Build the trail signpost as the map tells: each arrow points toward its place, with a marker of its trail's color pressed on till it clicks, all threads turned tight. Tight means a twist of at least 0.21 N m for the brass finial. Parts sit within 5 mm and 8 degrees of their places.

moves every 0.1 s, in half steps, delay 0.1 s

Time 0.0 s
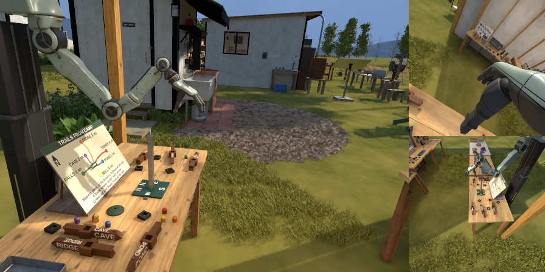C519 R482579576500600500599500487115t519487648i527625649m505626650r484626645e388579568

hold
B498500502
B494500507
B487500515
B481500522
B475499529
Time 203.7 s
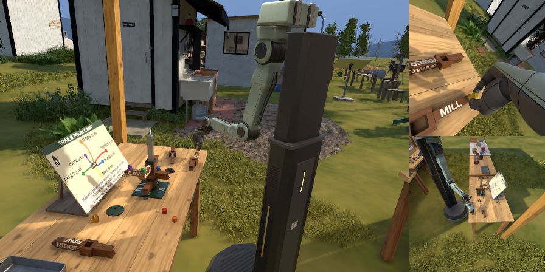C519 R496664666499600503454497588007t521538648i522573650m508554576r486551568e561600567

R506494502
hold
hold
hold
hold
hold
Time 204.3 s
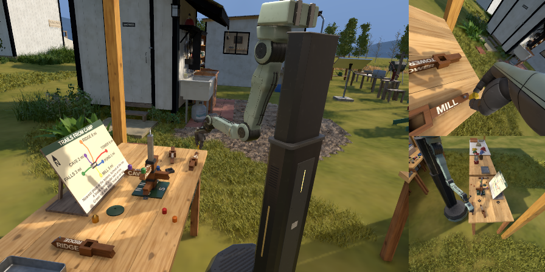C519 R498662666499600503454497588007t520538648i522573650m508554576r486551568e562600567

hold
R491508498
R482516497
R482518497
R487518498
R492518497
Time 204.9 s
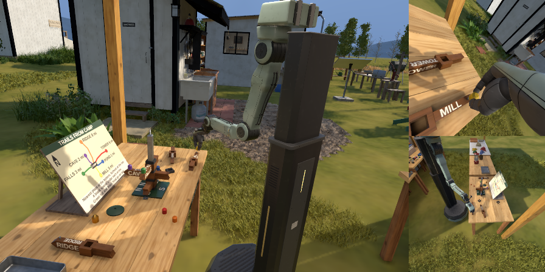C519 R495665666499600503454497588007t520538648i522573650m508554576r486551568e561600568

R497516498
R498514499
R500512500
R500508500
hold
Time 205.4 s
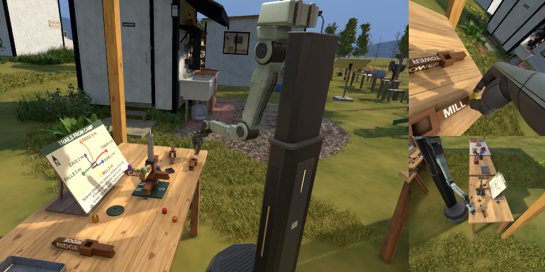C519 R494670665499600503454497589007t520538648i522573650m508554576r486551568e560600568

hold
R500502500t504522493i503478492
R500508500t506539483i507463481m500500501r500500501
R500514500t509552470i511450468
R500520500t508553470
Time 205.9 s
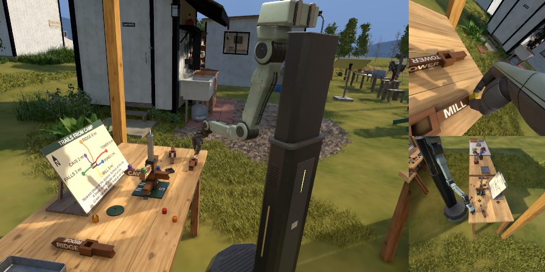C519 R494670666499600503454496588006t520538648i521572650m508554577r486551568e560600568

R501524498t509553470i512450468m500500499r500500499
R500528500t508552470i512449467
Ri512448467
hold
hold
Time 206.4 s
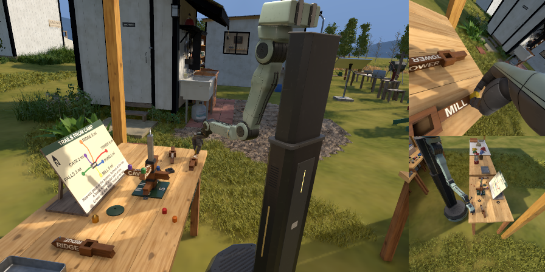C519 R494671665498600504454496588004t520541647i521574649m508554576r486551567e560600569

R499514502t506540481i509458479
R500502500t502514495i503484495
R499502502t500499500i500499500
R500502500i500501500
Rt500501500
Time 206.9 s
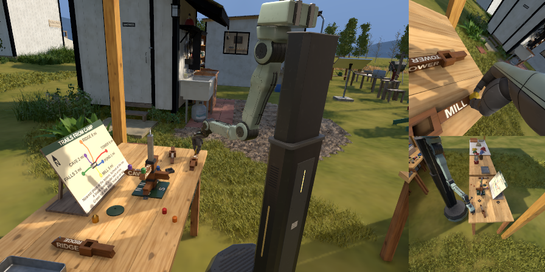C519 R494671666499600503454496588007t519538648i521574650m508554576r486551567e560600568

R501498498t501501500i500501500
R501486498499496502500t501498499i500502499
R501472496498492503500m500500501r500500501
R503466492495486506500t500492500i499507500m500500502r500499504
R505470486494478508500t500489501i499510500m500500507r500499506
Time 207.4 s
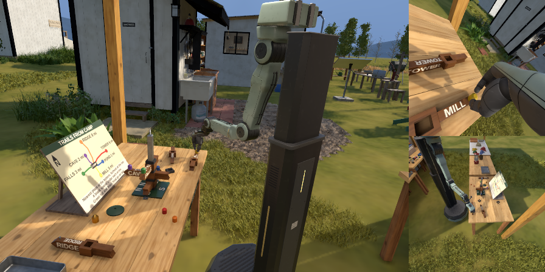C519 R494667665497600502450497586010t520536647i521578649m508554576r486551568e561600568

R505476484493472510500t500488502i499512501m500500507r500499506
R503480482492468511500t499488501i499512500m500500507r500499506
R503482482490468513500t500489501i500511501m500499506r500499506
R504484481489468512500t500492500i500507500m500499506r500499505
R506488479487466510500i500502500r500499503
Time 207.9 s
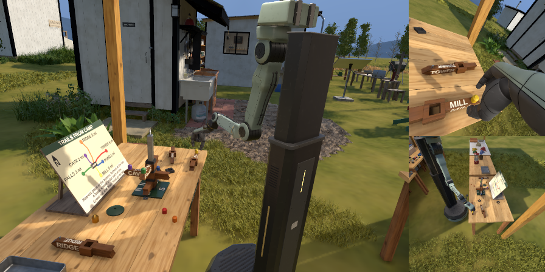C519 R495660659487599493428496569037t519519649i520596650m508553587r487549578e564600568

R505492476486466509500i500499500
R505496476487466508500
R505500474487466508500
R505504474485468506500
R505506476486468505500
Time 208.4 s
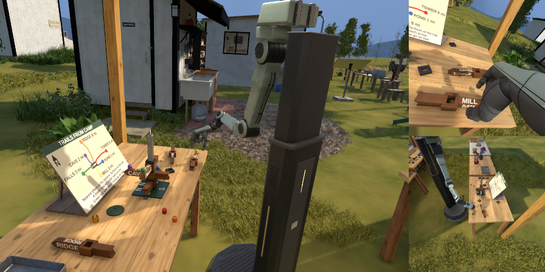C519 R496659651484596476410496542039t520516649i520596650m508552589r487548580e563599575

R504506478488470503500
R502506481488474503500
R501504486489478502500
R501504488492482501500
R502502491494488501500
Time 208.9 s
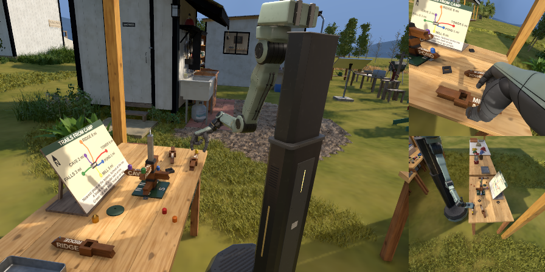C519 R497660646489592463402496519039t520516649i520596650m508552589r487548580e561595585

R501500496496494499500
R500502497497496500500
R500500500
hold
R500500500
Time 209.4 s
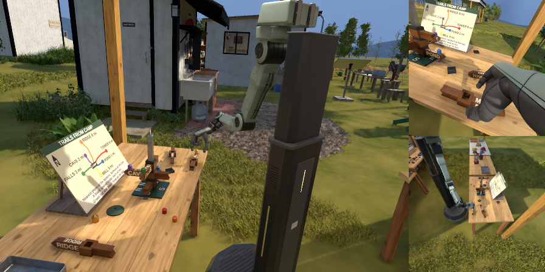C519 R497660645491591460401496513039t520516649i520596650m508552589r487548580e560594588

hold
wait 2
R492514494
R484530488501500498500
R475542484501498498500
R473548483t500502500i500498500
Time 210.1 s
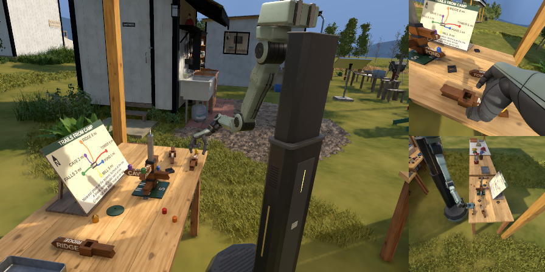C519 R495665643491591460401497513039t520516649i520596650m508552589r487548580e559594588

R481546488500498500500t500505500i500495500
R490542493
R497530498t500504500i500495500
R498520499t500504500i500495500
R500510500i500495500
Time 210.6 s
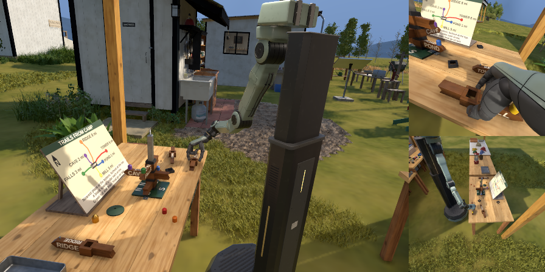C519 R491676640492591460401497512032t520521649i520591650m508552589r487548580e556591592

Rt500504500i500495500
Rt500504500i499500500
Rt501509499i501490498r500500499
Rt503531491i505468490m500500497r500500497
Rt505550480i509450478m500499496r500500496
R500498500t506555475i510446473
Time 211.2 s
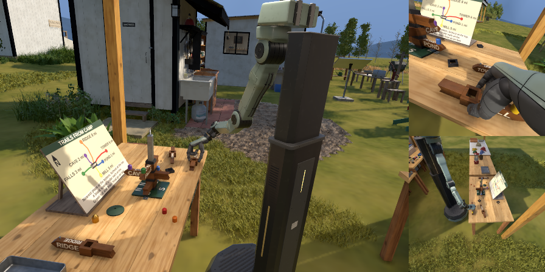C519 R491677640492591460401497512025t520525649i520586650m508552589r487548579e555591592

R500486500t507555475i511445472m500500496r500500497
R500472500i510444472m500500496r500500497
R501464498t507551476i511441471m500500496r500500497
R500462500t506549477m500500496r500501497
R500470500t506548478m500500496r500501497
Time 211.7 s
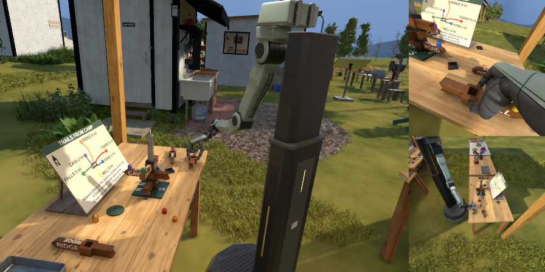C519 R491672640492591460401497512021t520531647i519591649m508552582r487549573e557593589

R498480499
Rm500501497r500501497
hold
hold
Rm500501499r500501498
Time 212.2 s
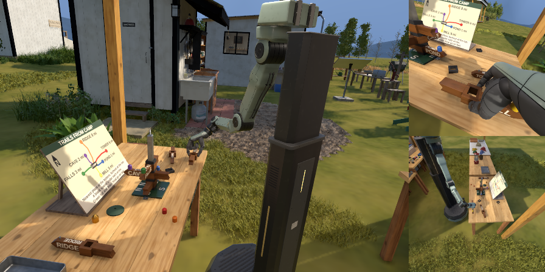C519 R491667640492591460401497512022t519531647i519591649m508553577r486550569e557593588

hold
B492500497
B478500492
B465500486
R507492493 B457501482
B453501480
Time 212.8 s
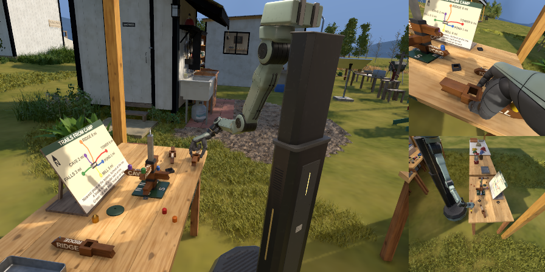C519 R498668636492591460401497514022t519531647i519591649m508554576r486551567e563593582

B455501483
B463501487
B475500491
B489500497
hold
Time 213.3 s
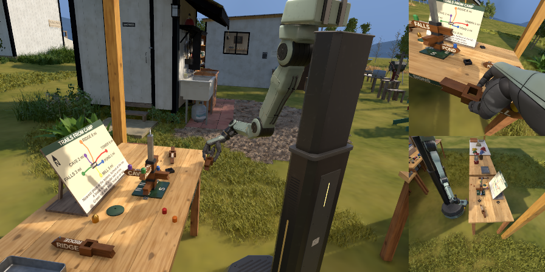C519 R518667622488591461402496520022t519531647i519591649m508554576r486551567e579593565

hold
R490490494500506500500 B500500500
R482474479500512500500
R475462468500518500500
R467454463500522500500
